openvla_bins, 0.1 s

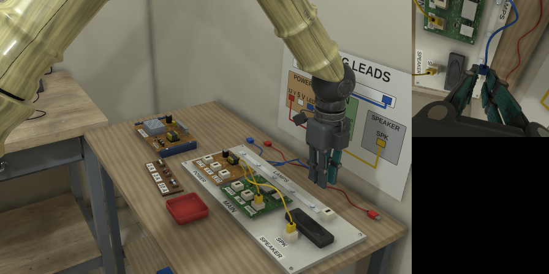R 270 89 946, 5 87 49, 87 -28 41, 17. Base. Camera 645, -1 -88 -47

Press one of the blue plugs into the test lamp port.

128 134 130 128 128 128 0 128 128 128
